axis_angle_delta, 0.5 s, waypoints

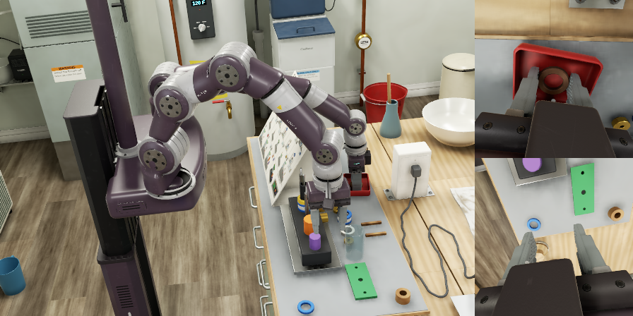R 440 -338 219, 1 1 -100, 100 -1 1, 53. L 614 77 28, 3 -1 -100, -17 -99 0, 41. Base. Camera 221 -1419 1131, 1 84 -54, 99 -7 -9

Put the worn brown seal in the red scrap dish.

right position: -0.5 -0.6 -1.1; rotation: 0.00 0.00 -1.00 21.2
left position: 0.1 0.0 1.1; gripper: 5.5
base: 0.0 0.0 0.0
